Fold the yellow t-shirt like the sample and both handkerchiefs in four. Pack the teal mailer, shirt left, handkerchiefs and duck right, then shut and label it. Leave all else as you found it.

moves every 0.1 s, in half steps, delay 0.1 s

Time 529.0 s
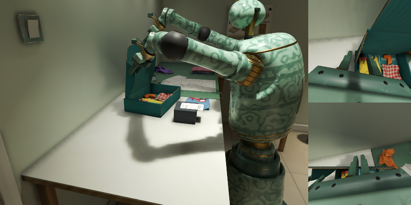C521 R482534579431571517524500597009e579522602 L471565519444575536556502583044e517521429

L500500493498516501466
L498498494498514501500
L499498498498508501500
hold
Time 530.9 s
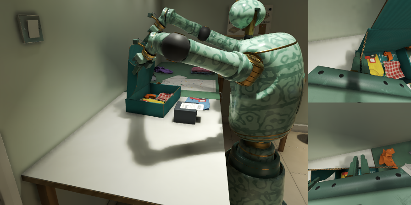C521 R482534578431571517524500597009e579522602 L474565516446575538560504580002e518522424

L514498489500492500500
L514498489500492500500
L514498489500494500500
L513498488500494500500
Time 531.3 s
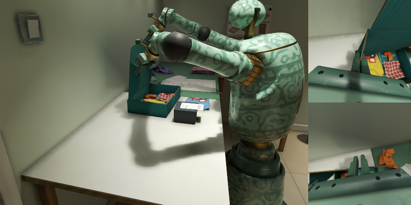C521 R482534578431571517524500597009e579522602 L477565514444575535556503583002e519521423

L514498489500492500500
L514498489499492498500
L513498490500494500500
L510498493500496500500
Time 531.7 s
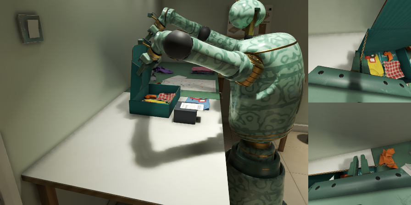C521 R482534578431571517524500597009e579521602 L480565512443576533553503585002e520520422

L507498492500496500500
L506498495500496500500
hold
hold
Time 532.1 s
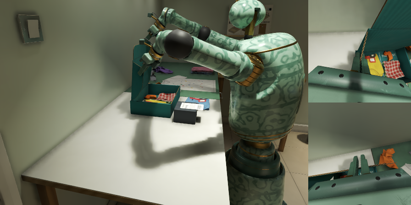C521 R482534578431571517524500597009e579522602 L481565511443576532552503586002e520519422

hold
R500500500
R498496501
R497494502
R496490501
R494486499
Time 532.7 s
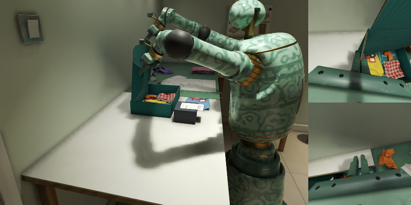C521 R482533579431571517524500597009e578521601 L481565511443576531551503586002e520519422

R493484500500500500505
R493484500
R494484499501500502504
R496482498501498502500
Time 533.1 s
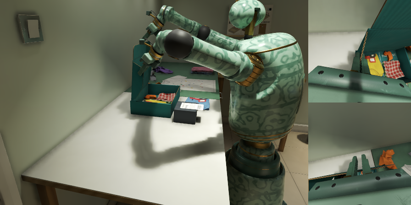C521 R480530579432571517524500597014e577520599 L481565511443576531551503586002e520519422

R496482498502496499503
R499482496509486496500
R501482494516476491505
R502480493519472488500
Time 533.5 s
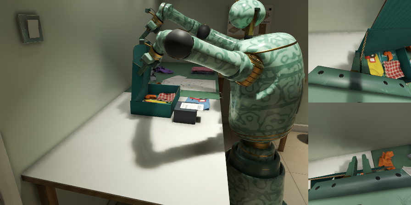C521 R479527578432572514514493599019e577518596 L481565511443576531551503586002e520519422

R504480489519470488503
R505480486520470490500
R505480486520470490504
R506480485519470488500
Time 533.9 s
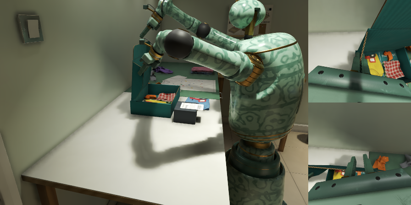C521 R480523576435575511494481598026e575516592 L481565511443576531551503586002e520519422

R506480485519472488503
R507484482520472490500
R507486482520470490504
R507488482519470488500
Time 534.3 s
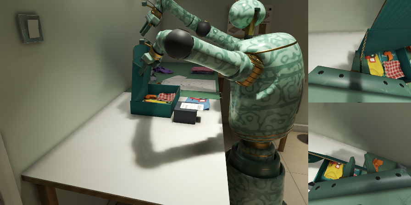C521 R481520573439579508471469590033e574513586 L481565511443576531551503586002e520519422

R507490482519472488500
R507494482517474490500
R508498484517474490504
R510502480516474491500
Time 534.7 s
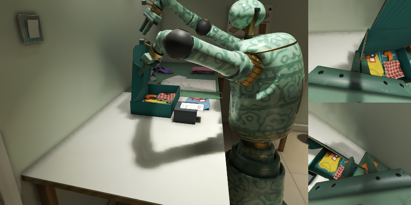C521 R482519569445583506448460575037e572511579 L481565511443576531551503586002e520519422

R512502479517474492500
R513506478517476492500
R514508475516476491504
R514512475516476491500
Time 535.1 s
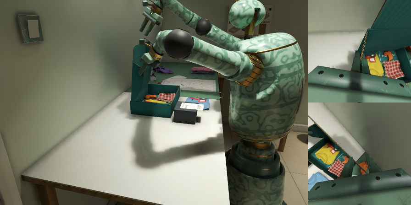C521 R484520564449586506433455559041e572511577 L481565511443576531551503586002e520519422

R515512476517476490500
R516514478517476490500
R514514479514476489504
R511516482514476489500
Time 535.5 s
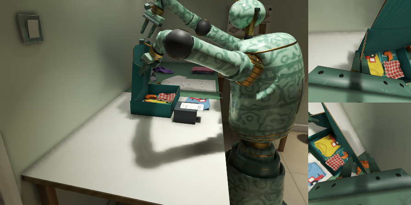C521 R487523559454588508421455541045e571512576 L481565511443576531551503586002e520519422

R509516486516476491500
R506516491514478492500
R502518496511482494500
R497520500506490495500
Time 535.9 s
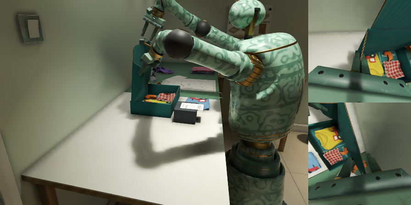C521 R488526557457590510414456524045e570514575 L481565511443576531551503586002e520519422

R494524502
R491526502
R490524503
R490520503
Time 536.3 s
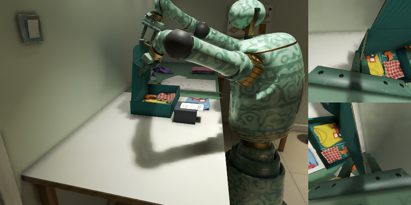C521 R487532558458590510412457521045e569517575 L481565511443576531551503586002e520519422

R491516502
R494510502
R496506501
hold
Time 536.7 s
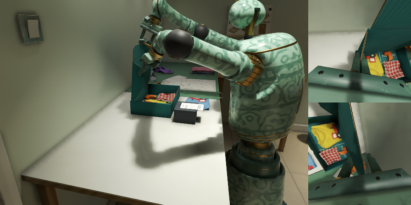C521 R484535558458590510412457521045e568519575 L481565511443576531551503586002e520519422

hold
hold
R498508501501500502497
R494518502500500503491
R490528503
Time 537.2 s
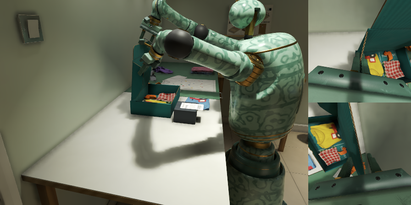C521 R484537558458590511413456521036e567520576 L481565511443576531551503586002e520519422

R487530502500500500493
R488528501
R491522502
R496510501
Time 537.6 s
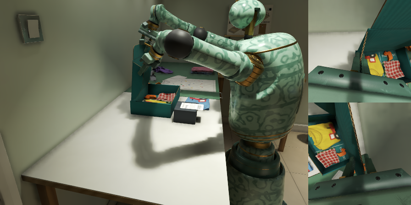C521 R481543559457590510413456521029e566524576 L481565511443576531551503586002e520519422

hold
L502500499
R502500499500500500493
hold
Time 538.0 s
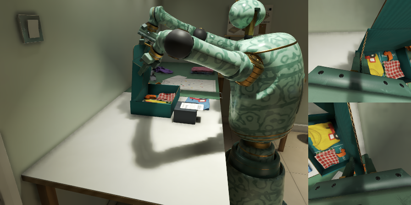C521 R481544559457590510413456521025e566524576 L481565511443576531551503586002e520519422

R500498500500500500492
R504498499
R507498500501500502495
R509498498
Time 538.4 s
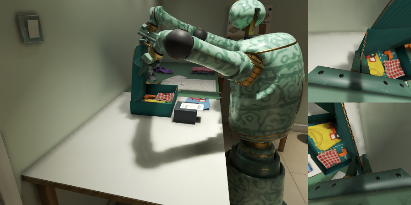C521 R481544559458590510412457521013e566524577 L480565511442576531551503586002e520519422

R510498497498500501495e504494515
R509500496
R509500496
R509500496
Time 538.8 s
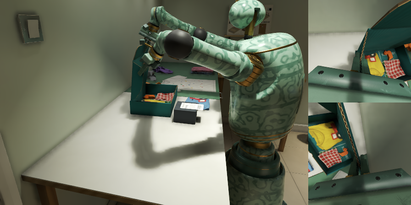C521 R483544559458590510412457521007e567523579 L480565511442575531551503586002e520520422

R509502498
hold
hold
R502502499
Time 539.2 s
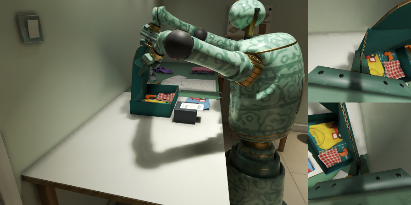C521 R484544558458590510412457521007e568524581 L481565511442575532551503586002e520520421

hold
hold
R502502499503500508500
R502504499505500516500
R502506499507500522500
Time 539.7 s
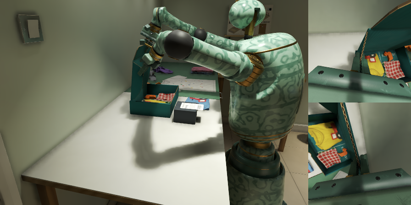C521 R484544558453588512415452521007e568525584 L480565511442575532551503586002e520520421

R503508498508500527500
R504508499508498531500
R503510498508498534500
R503510498508498534500
